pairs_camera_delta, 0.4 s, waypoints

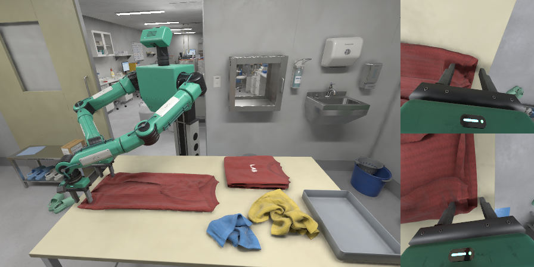R -550 245 1077, 8 91 41, -99 5 10, 60. L -574 327 896, 8 91 42, -99 4 10, 60. Base. Camera 679, -4 -91 -42

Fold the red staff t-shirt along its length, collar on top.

R: position x=+0 y=+7 z=+4 rotation rx=-0.1 ry=+0.5 rz=-1.1 | L: position x=+0 y=+7 z=+3 rotation rx=-0.4 ry=+0.7 rz=-1.5 | base forward=+0 left=+0 turn_left=+0.0
